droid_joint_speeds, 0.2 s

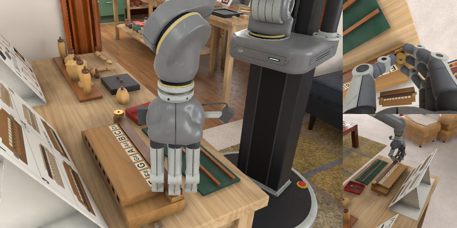R joints -9 52 13 67 -32 72 -41, 743 200 78, 0 0 -100, 71 70 0, 21, tips 0 -21 175, 30 14 176, 0 23 178, -30 13 176. Torso joints 720. Camera 1088 528 476, -63 -62 -48, -71 71 1

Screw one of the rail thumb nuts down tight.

[-0.21, -0.04, -0.38, 0.00, 0.35, -0.02, 1.78, 0.96, 0.000, 0.000, 0.000, 0.000, 0.000, 0.000, 0.000, 0.000, 0.000, 0.000, 0.000, 0.000, 0.000]
